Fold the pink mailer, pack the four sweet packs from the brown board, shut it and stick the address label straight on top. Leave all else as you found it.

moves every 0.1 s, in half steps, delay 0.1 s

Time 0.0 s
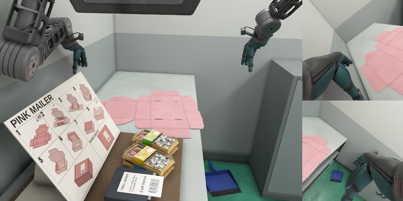C523 R604564508500600501513499599096t515488623i521606624m504606625r487607622e629446433 L415573519500600500488500401096t515512623i521394624m504394625r487393622e408536406

hold
R499500502500498500500
R492502504502494501500
R479508509505484504500
R467512514506474505500
R457516516508464506500
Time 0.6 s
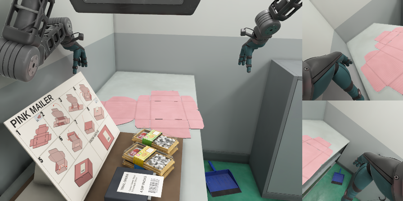C523 R599566509498600503501497600096t515488623i521606624m504606625r487607622e630450432 L415573519500600500488500401096t515512623i521394624m504394625r487393622e408536406

R447520516510454506500
R438524511515446507500
R434528504516440506500
R434532494517434504500
R437538481519430503500
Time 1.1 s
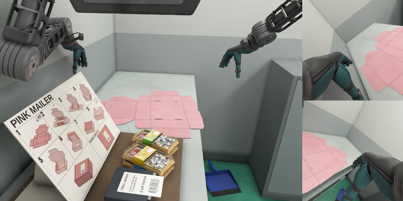C523 R583572512489599512452484587096t515488623i521606624m504606625r487607622e632466430 L415573519500600500488500401096t515512623i521394624m504394625r487393622e408536406

R446546467518428500500
R455554454515426497500
R465562442514426493500e484588466
R477568428512430492500e478586461
R490576416509434489500e474580457
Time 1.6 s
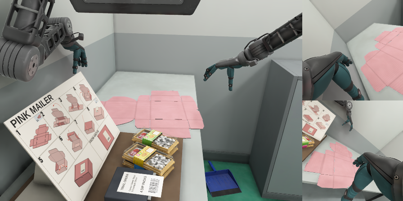C523 R572587499483597517409478535096t515488623i521606624m504606625r487607622e629488422 L415573519500600500488500401096t515512623i521394624m504394625r487393622e408536406

R501576412506436490500e470574458
R510574408501440490500e466568460
R515572402495446490500e463560460
R518566402492452491500e463554463
R520556409489458491500e466544466
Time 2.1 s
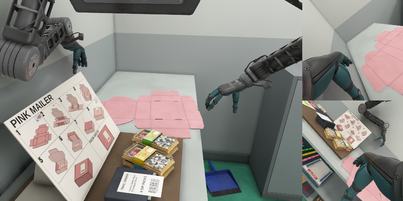C523 R574607473485598508402486484096t515488623i521606624m504606625r487607622e620506411 L415573519500600500488500401096t515512623i521394624m504394625r487393622e408536406

R519546419488466492500e469538471
R516536429488472495500e473530477
R512526442490478497500e477522481
R510516461493486499500e485514487
R504508480496494499500e492508494
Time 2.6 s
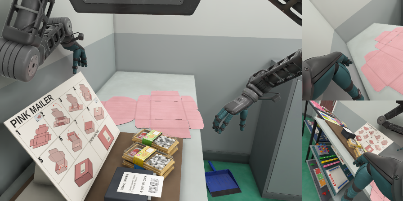C523 R578616455488599496408487462096t515488623i521606624m504606625r487607622e613513404 L415573519500600500488500401096t515512623i521394624m504394625r487393622e408536406

R501502493e497502497
hold
hold
L503506503
L515538516e473498514
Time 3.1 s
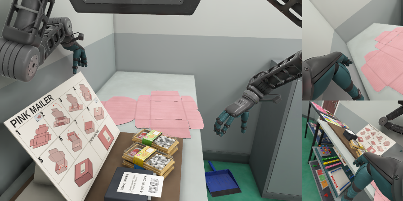C523 R578617454488599495409487462096t515488623i521606624m504606625r487607622e613513404 L415573520500600500488500401096t515512623i521394624m504394625r487393622e408536406

L530568523e452498522
L550560503500504500500e475496508
L573536476500510500500e507494485
L587520456500512500500e501484474
L588512449500512500500e502484473
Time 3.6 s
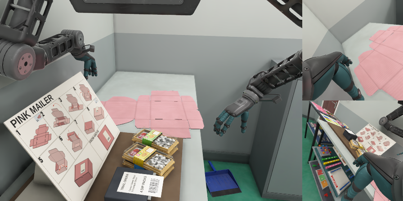C523 R579617454488599495409487462096t515488623i521606624m504606625r487607622e613513404 L431585517500600500483500401096t515512623i521394624m504394625r487393622e403534406

L587510448499514502500e513486472
L589510447500514500500e504486480
L589510447498514499500e506488481
L587510448498514499500e505494488
L591510449498512499500e504496493
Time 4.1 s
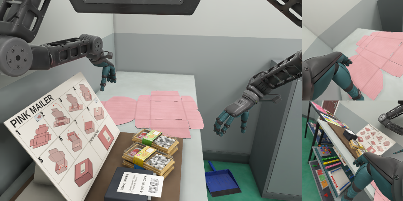C523 R578617454488599495409487462096t515488623i521606624m504606625r487607622e613513404 L454588503499600499471499404096t515512623i521394624m504394625r487393622e405531400

L589510447499512502500e511498493
L589510447499514502500e508502499
L589510447498514499500e510506503
L588510449498514499500e505510512
L589510447500514500500e514512512
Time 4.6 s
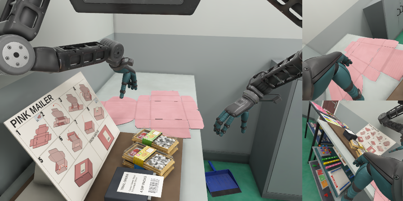C523 R578617454488599495409487462096t515488623i521606624m504606625r487607622e613513404 L478591489499600499460498409096t515512623i521394624m504394625r487393622e408532401

L589510447500514500500e513518519
L581510451498512499500e511520525
L549506470e504514520
L518502489
R500502500
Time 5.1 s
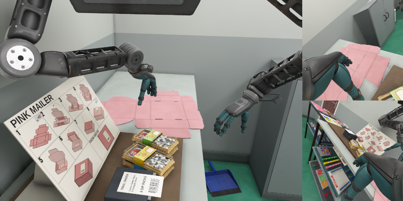C523 R579617454488599495409487462096t515488623i521606624m504606625r487607622e613513404 L494593480498600499453498412096t515512623i521394624m504394625r487393622e410536404

L499500502500502500500
L499500502
hold
hold
Lt517491502i501493497m500497500
Lt548461497i502480490m500484497r499493498
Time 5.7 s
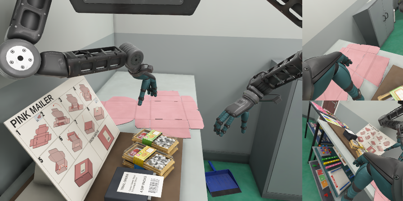C523 R579617454488599495409487462096t515488623i521606624m504606625r487607622e613514404 L494593480498600499452498412096t515512623i521394624m504394625r487393622e410536405

Lt560431479i504471482m500471491r498479491
Lt539411459i505469476m500462482r496474486
Lt500420455m500470481r496473481
Lt481449470r497483486
Lt481477487m501493492r499489490
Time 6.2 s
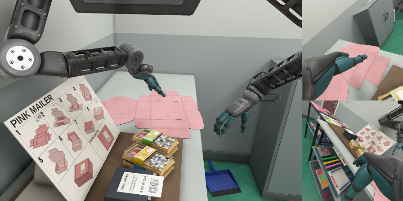C523 R579617454488599495409487462096t515488623i521606624m504606625r487607622e613514404 L494593480498600499452498412041t573412583i526361602m504351607r483363605e410536405

Lt489491495i500496495r499495495
Lt493496498
Rt517509502i501507497m500503500r500501500
Rt548539497i502520490m500516497r499508497
Rt560569479i504529482m500529491r498521491
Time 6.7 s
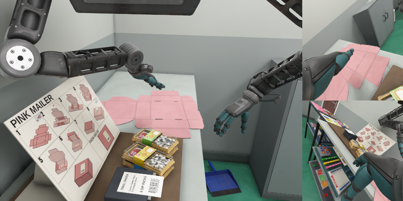C523 R579617454488599495409487462096t524492624i521608623m504608625r487607622e613514404 L494593480498600499452498412028t556396574i526360601m505347602r482355598e410536405

Rt539589459i505531476m500538481r496526486
Rt500580455m500530481r496527481
Rt481551470m501515488
Rt481523487m501507493r499510491
Rt489509495i500504495r499505495
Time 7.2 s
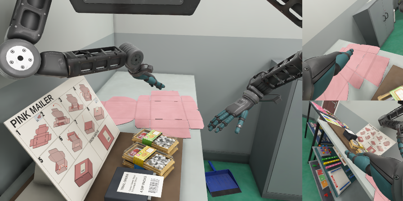C523 R579617454488599495409487462032t564598577i526640602m504650605r483641601e613514404 L494593480498600499452498412028t555396574i526360601m505347602r482355598e410536405

Rt493504498
B503500505
B509500514
B517500524
B524499534
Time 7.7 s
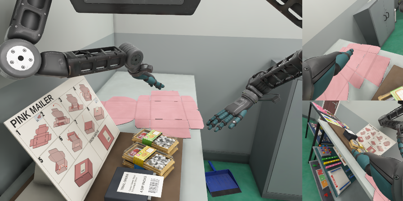C523 R578617458488599495410487459028t555604574i526640601m505653602r482645597e614514412 L493593482499600498454498411028t555396574i526359601m505347602r482355598e412536405

B530498543
B536498551
B542496559
B548493566
B552490571
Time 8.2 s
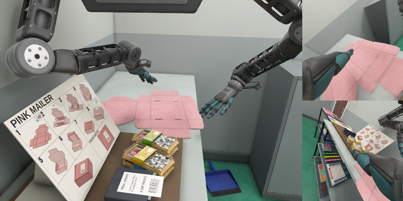C523 R574617493489599493419487443028t555604574i526641601m505653602r482645597e618514458 L486593501499600498471498404028t555396574i526359601m505347602r482355598e421536411

B555486576
B557482579
B557479581
B556476582
B554472582
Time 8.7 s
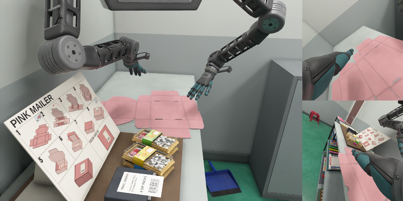C523 R563617547492599490438487422028t555604574i526641601m505653602r482645597e616514526 L476593529500600498500498400028t555396574i526359601m505347602r482355598e441536424

B551469580
B547468576
B542468572
B536469567
B530470561
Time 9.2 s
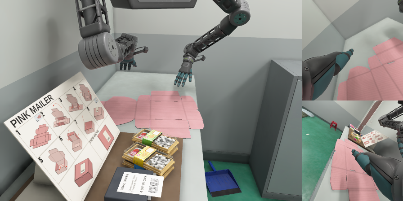C523 R545617594495599488463487408028t555604574i526641601m505653602r482645597e603514587 L467593552500600498528498404028t555396574i526359601m505347602r482355598e464536440

B525473553
B521477545
B515481536
B510486526
B506491516
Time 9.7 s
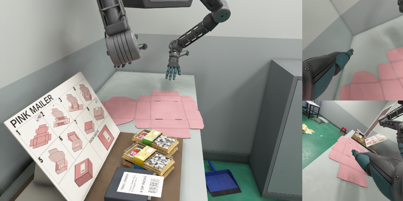C523 R533617617497599488479487403028t555604574i526641601m505653602r482645597e593514618 L463593563500600498544498410028t555396574i526359601m505347601r482355598e478536451

hold
hold
hold
hold
hold
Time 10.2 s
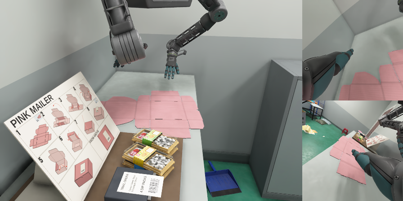C523 R531617619497599488481487403028t555604574i526641601m505653602r482645597e592514620 L463593563500600498546498411028t555396574i526359600m505347602r482355598e479536452

hold
hold
R500504500 L500504500
R500516500e500516500 L500516500e500516500
R500526500e500528500 L500526500e500528500
R500526500e502526501 L500526500e500530500
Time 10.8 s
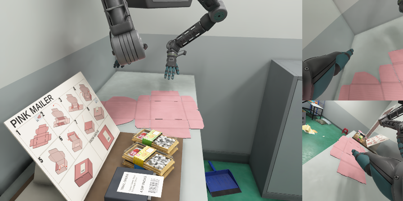C523 R532619619497599488481487403028t555604574i526641600m505653602r482645597e592517620 L463595564500600498546498411028t555396574i526359600m505347601r482355598e479539452

R500512500 L500512500e500514500
hold
R500500500
hold
hold
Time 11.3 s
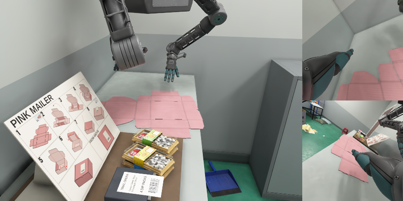C523 R532622619497599488481487403028t555604574i526641600m505653602r482645597e592518620 L463598564500600498546498411028t555396574i526359600m505347601r482355598e479541452

hold
L506500500500502500500
L520500501500506500500e488502495
L541500498502512501500e477504491
L562502492503518503500e465504483
L581504479503524500500e453502478
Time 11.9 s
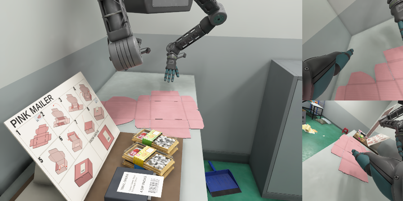C523 R532622619497599488481487403028t555604574i526641600m505653602r482645597e592518620 L471598563499600499538499408028t555396574i526359600m505347601r482355598e474541450

L595508465501530498500e443498475
L602514445500534500500e437496473
L603520425497534500500e432494471
L599522408496534499500e431490473
L588520396494532498500e433486474
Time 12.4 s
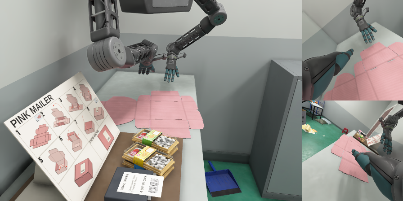C523 R532622619497599488481487403028t555604574i526641600m505653602r482645597e592518620 L498602547499600499509499400028t555396574i526359600m505347601r482355598e458540443

L572520393494528498500e439484477
L554518399494524498500e449484480
L538514415494518498500e458484485
L526508438494512498500e471488491
L513504466496508499500e485494496
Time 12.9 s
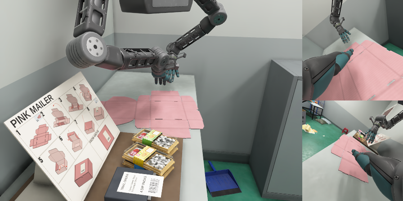C523 R532622619497599488481487403028t555604574i526641600m505653602r482645597e592518620 L511606523499600494490494401028t555396574i526359600m505347601r482355598e445536438

L505502488e494498498
hold
hold
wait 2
R503500500500502500500
R504500501500504500500
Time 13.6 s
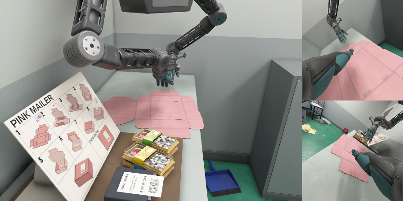C523 R532622619497599488480487403028t555604574i526641600m505653602r482645597e592518620 L512606521499600493488493401029t555396574i526359600m505347601r482355598e445535438

hold
hold
hold
R500520500 L501534498
R498542499 L501568498
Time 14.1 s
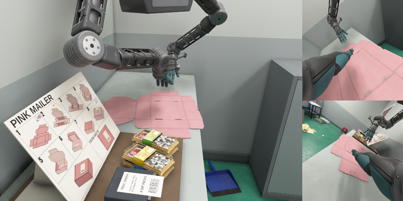C523 R532623620497599488479487403029t555604574i526641600m505653602r482645597e592519619 L512608521499600493488493401029t555396574i526359600m505347601r482355598e445536439

R498550499499500502500 L499582502
R500550500 L499580502501498498500
R500550500 L502580501e508520525
R498548499 L500576500
R499538502 L500558500
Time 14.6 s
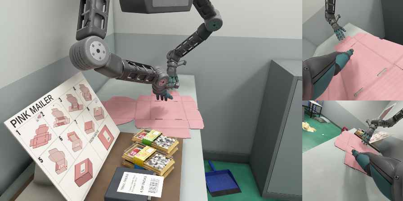C523 R532637619497599487479486403029t555604574i526641600m505653602r482645597e585528616 L512630521500600493489493401029t555396574i526359600m505347601r482355598e448541445

R502530501 L500536500
R501526498 L500526500
R503524500 L500524500
R516514500500504500500 L509514502
R533506502503506500500i501501498 L518506507m500501502
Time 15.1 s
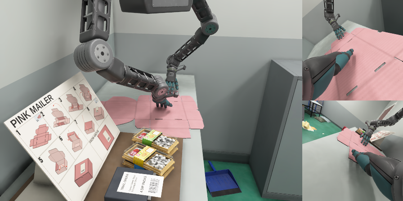C523 R533643619496599486478485403030t555604574i526643598m505655600r482645597e582532615 L513637522500600495489495401030t555396574i526358599m504345599r482355598e450542447

R546504502503508500500i501501498m500498503 L522504511i501498497
R547504500503508500500m500497503 L522502511
R544504498504508498500m500497503 L521502510i502498496m501503504
R544504498504508498500i502501497m500498502 L521504510
R544504501504508498500i502501497m500497504 L523504509i502497495
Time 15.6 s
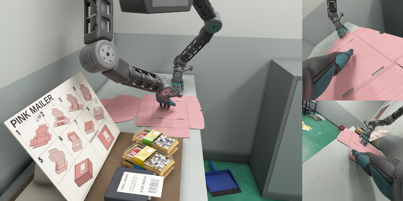C523 R544643620495599486471485405030t555604574i526643598m504655600r482645597e587528614 L518637524500600495489496401030t555396574i526358599m504345600r482355598e455544449

R540504500504508498500i502501496 L521502510i502497495
R527504499 L513502506i502497494
Ri502501496m500496504 Li500499498
Ri500501500m501496505 Li499498498m503503503
Ri499498503m501495505 Li499500499
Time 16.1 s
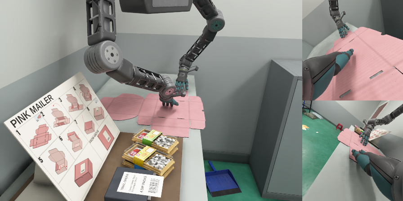C523 R549643620494599486468485407031t555604574i528645594m503655600r482645597e589527613 L521637526500600495489496401030t555396574i527358599m503345600r482355598e457544450

R503500497i499498504m501495506
R505478497i499499501m502495506 L501506498i500499499m503504505
R514458493504500498500m502495506 L501508498
R539464473503504500500m501498502e544454485 L501510498i500498497m503505506
R562484448500510500500m500502497e545462465 L501510498i500497496m502506506
